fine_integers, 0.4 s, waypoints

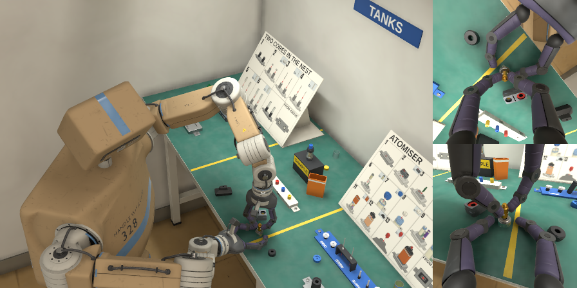R 432 153 10, 61 73 -31, 76 -64 0, 37, tips 0 -27 146, 0 27 147. L 435 157 41, 0 0 -100, -100 10 0, 7, tips 0 12 146, 0 -11 146. Base. Camera 540 -931 1227, -17 76 -62, 98 21 -1
43196,15255,1014,-20011,-9287,-14501,3747,0,-2693,14558,0,2714,14674,43522,15733,4091,21098,-23273,32,680,0,1213,14563,0,-1127,14576,0,0,0

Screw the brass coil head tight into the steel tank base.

43197,15265,1017,-20014,-9291,-14500,3782,0,-2706,14559,0,2660,14629,43491,15751,3619,21101,-23273,33,0,0,-171,13940,0,935,13578,7,-16,-10
